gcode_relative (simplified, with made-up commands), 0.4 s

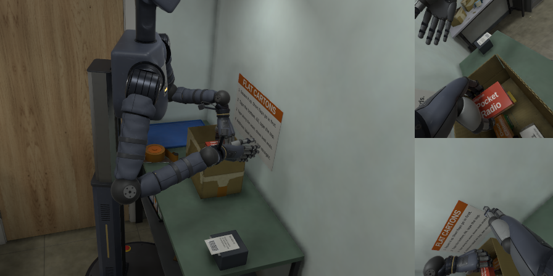R 410 -49 383, 3 100 -3, 95 -4 -32, 30, tips 56 104 74, 27 143 97, 4 154 102, -18 145 98, -40 125 83. L 373 154 222, -6 17 -98, -29 94 18, 54, tips 15 -11 124, 21 -80 125, 4 -80 125, -12 -79 121, -28 -76 109. Base. Camera 224 -1395 1153, 5 87 -50, 100 -1 8

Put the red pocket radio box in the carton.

T2 G91 G1 X4.4 Y-12.6 Z-86.3 A0.0 B0.0 C0.0 S39.5
